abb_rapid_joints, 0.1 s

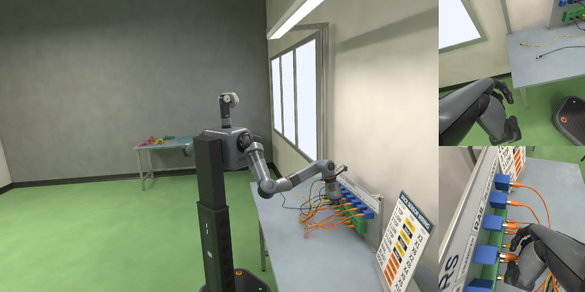R joints -24 39 28 115 35 -94 143, 351 -603 165, 64 7 -77, -66 -47 -59, 7, tips 17 29 108, 25 63 109, 6 44 74, -13 40 66. L joints -20 58 19 120 80 -84 -2, 381 412 195, -38 -16 -91, -89 35 31, 13, tips 18 -26 108, 26 -67 108, 6 -44 75, -13 -41 67. Torso joints 811. Base. Camera -991 -1385 849, 56 80 -22, 80 -59 -9
T_ROB_R: MoveAbsJ [-24.1,38.7,27.8,114.7,35.1,-94.4,143.0], vmax, fine, tool0;
T_ROB_R: g_MoveTo 7.4;
T_ROB_R: Set_thumb [16.8,29.5,107.8];
T_ROB_R: Set_index [25.4,62.8,108.7];
T_ROB_R: Set_middle [5.6,44.0,74.5];
T_ROB_R: Set_ring [-13.1,40.1,66.5];
T_ROB_L: MoveAbsJ [-20.2,58.3,18.8,119.7,80.0,-84.1,-2.1], vmax, fine, tool0;
T_ROB_L: g_MoveTo 12.9;
T_ROB_L: Set_thumb [17.6,-26.0,107.5];
T_ROB_L: Set_index [25.8,-66.8,108.5];
T_ROB_L: Set_middle [5.6,-44.0,74.9];
T_ROB_L: Set_ring [-13.1,-40.7,67.0];
Set_torso [810.7];
Set_base [0.0,0.0,0.0];

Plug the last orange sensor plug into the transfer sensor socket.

T_ROB_R: g_MoveTo 1.6;
T_ROB_R: Set_thumb [17.8,33.4,107.8];
T_ROB_R: Set_index [25.4,58.7,109.4];
T_ROB_R: Set_middle [5.6,44.1,74.2];
T_ROB_R: Set_ring [-13.2,40.0,66.3];
T_ROB_L: g_MoveTo 13.1;
T_ROB_L: Set_thumb [17.5,-26.0,107.1];
T_ROB_L: Set_index [26.0,-67.2,108.5];
T_ROB_L: Set_middle [5.6,-43.4,74.3];
T_ROB_L: Set_ring [-13.3,-40.1,66.5];
